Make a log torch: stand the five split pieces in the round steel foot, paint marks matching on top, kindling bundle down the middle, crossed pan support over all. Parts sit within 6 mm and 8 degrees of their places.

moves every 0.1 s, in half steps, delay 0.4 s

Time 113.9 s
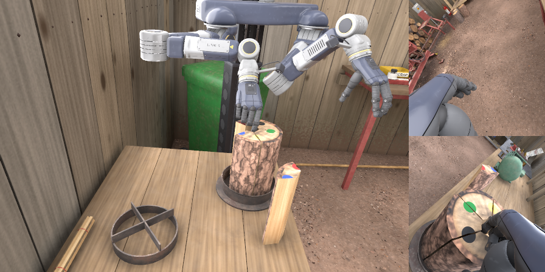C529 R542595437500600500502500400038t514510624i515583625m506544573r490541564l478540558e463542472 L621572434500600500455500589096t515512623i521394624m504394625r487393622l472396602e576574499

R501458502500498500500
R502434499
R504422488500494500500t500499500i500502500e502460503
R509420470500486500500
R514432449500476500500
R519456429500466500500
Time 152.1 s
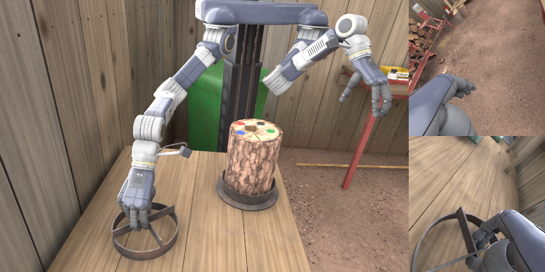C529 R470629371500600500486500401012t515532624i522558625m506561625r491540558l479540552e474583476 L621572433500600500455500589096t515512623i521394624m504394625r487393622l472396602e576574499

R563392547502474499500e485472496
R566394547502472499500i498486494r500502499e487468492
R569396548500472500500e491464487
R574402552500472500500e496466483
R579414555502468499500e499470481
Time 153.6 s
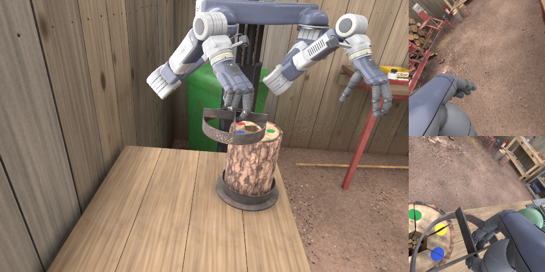C529 R529573411500600499563499423012t515532624i523558625m506561625r490543555l478542551e471573472 L621572434500600500455500589096t515512623i521394624m504394625r487393622l472396602e576574499

R511496509
hold
R502494503
hold
hold
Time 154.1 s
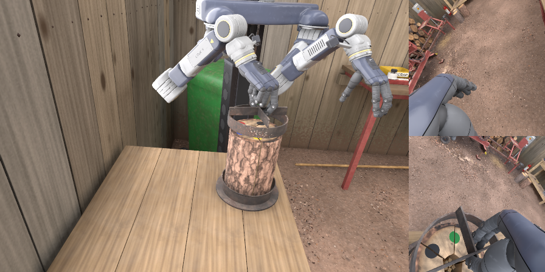C529 R545575422500600500579500439012t515532624i523558625m506561625r490543555l478542551e475574469 L621572434500600500455500589096t515512623i521394624m504394625r487393622l472396602e576574499

hold
R502496503
R501500504
R501506504499500498500
R501510504
R501514504
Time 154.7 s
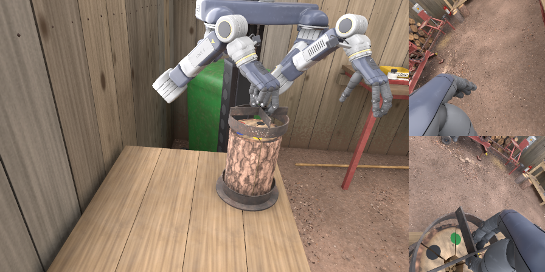C529 R545575422500600500579500439012t515532624i523558625m506561625r490543555l478542551e476575469 L621572434500600500455500589096t515512623i521394624m504394625r487393622l472396602e576574499

R502516503t501530487
R502518503
R502518503
R501520504
R501518504
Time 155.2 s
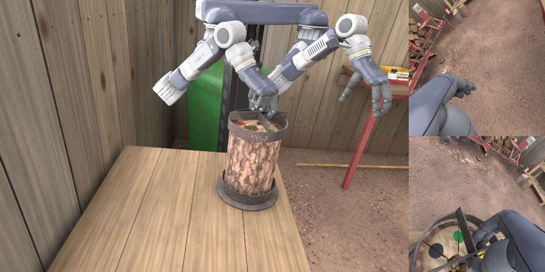C529 R545579423501600499579499439012t515532624i523558625m506561625r490543555l478542551e475579471 L621572434500600500455500589096t515512623i521394624m504394625r487393622l472396602e576574499

R502514503
R501508502
R501504502
hold
hold
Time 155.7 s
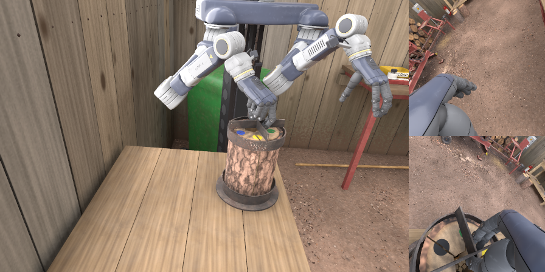C529 R545586423501600499579499439012t515532624i523558625m506561625r490543555l478542551e476583474 L621572434500600500455500589096t515512623i521394624m504394625r487393622l472396602e576574499

hold
R501504504t501515495i499493498m499492497
Rt500501500i500500501m500499500
R501504504t500498500i500502500m500501500
Rt500497500i500502500m500503500
Rt500497499i500504499m500504499
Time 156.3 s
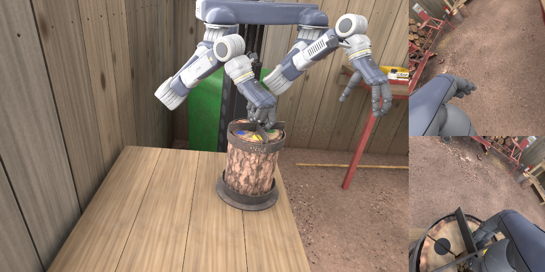C529 R545587423501600499579499439012t515532624i523558625m506561625r490543555l478542551e476584475 L621572434500600500455500589096t515512623i521394624m504394625r487393622l472396602e576574499

Rt500493500i500510500m500508500r500499502l500499501
Rt500492500i500513500m500509500r500496504l501498505
Rt500496500i501513500r500499505l500499504
R501490502t500499500i501510500m500505500r500499503l501498504
R501476502r500500506l500499504
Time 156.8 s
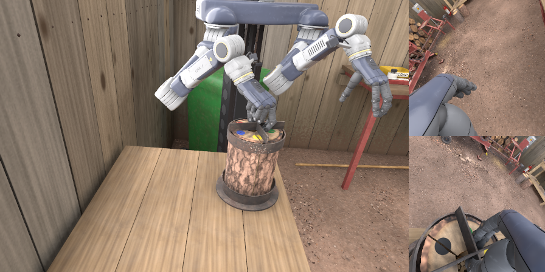C529 R545587423501600499579499439020t515528624i523561625m506565625r490543555l478542551e476584475 L621572434500600500455500589096t515512623i521394624m504394625r487393622l472396602e576574499

R500450507i500499500m500499500l501499504e495466479
R496428512t500496500i500500501m500502500r500500504e491450472
R485420527t500488500i500508500m500510500r500500502l500500502
R471422546t500480500i500517500m500519500l500500501
R463434556t500481500i500518500m500518500e463458510
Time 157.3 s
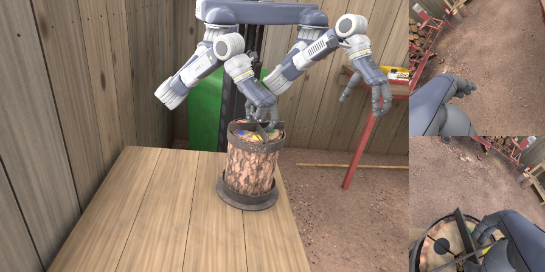C529 R545584423501600499579499439037t515522624i524576625m506574625r490540563l478539557e475581473 L621572434500600500455500589096t515512623i521394624m504394625r487393622l472396602e576574499

R461450560i500511500e446452527
R468466549e448456533
R479478533e465472524
R489488520e485488513
R498496508
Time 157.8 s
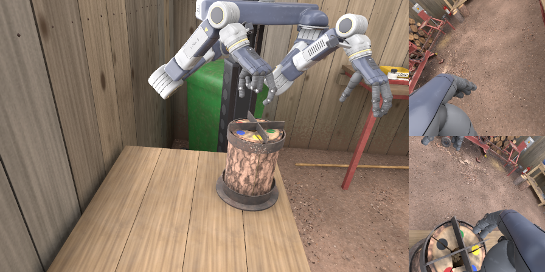C529 R538564433501600499579498439074t515503624i524592626m506592625r490540566l479539560e467567473 L621572434500600500455500589096t515512623i521394624m504394625r487393622l472396602e576574499

hold
hold
hold
hold
hold
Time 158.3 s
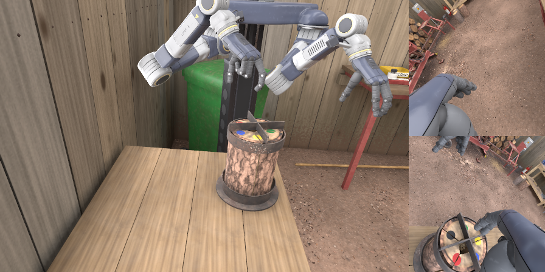C529 R533560439501600499579499439079t515499624i524594625m507594625r490540566l479539560e462563477 L621572434500600500455500589096t515512623i521394624m504394625r487393622l472396602e576574499

hold
hold
hold
hold
hold
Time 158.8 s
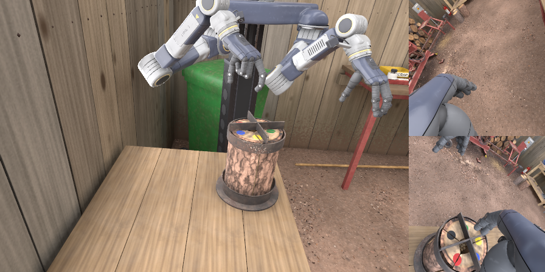C529 R534560439501600499579499439079t515499624i524594625m507594625r490540566l479539560e462564477 L621572434500600500455500589096t515512623i521394624m504394625r487393622l472396602e576574499

hold
hold
hold
hold
hold
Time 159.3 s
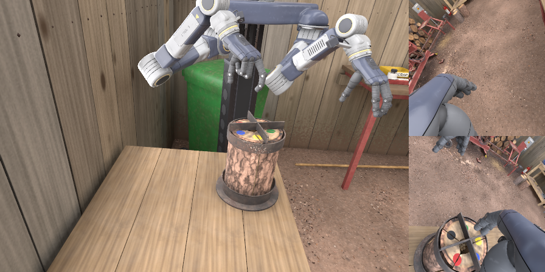C529 R534560439501600499579499439079t515499624i524594625m507594625r490540566l479539560e462564477 L621572434500600500455500589096t515512623i521394624m504394625r487393622l472396602e576574499

done
